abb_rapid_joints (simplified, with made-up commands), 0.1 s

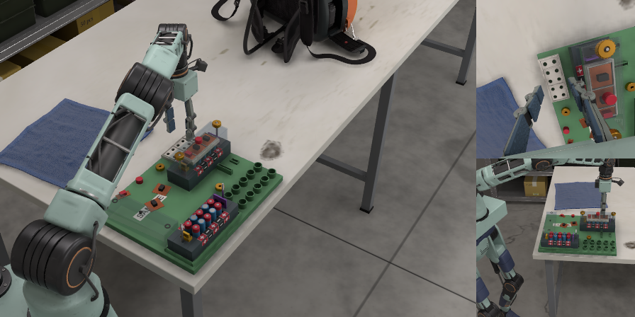R joints -32 67 31 48 -31 72 -147, 514 470 953, 0 -1 -100, 39 -92 1, 53. Torso joints 423. Base. Camera -101 -791 2066, 40 64 -66, 84 -54 0
MoveAbsJ [-32.3,66.5,31.4,47.8,-30.6,72.2,-146.7], v10, fine, tool0;
g_MoveTo 53.1;
Set_torso [422.6];
Set_base [0.0,0.0,0.0];

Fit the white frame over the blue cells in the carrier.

MoveAbsJ [-32.2,68.1,30.9,48.9,-31.0,69.3,-146.2], v200, fine, tool0;
Set_base [0.1,0.1,0.0];
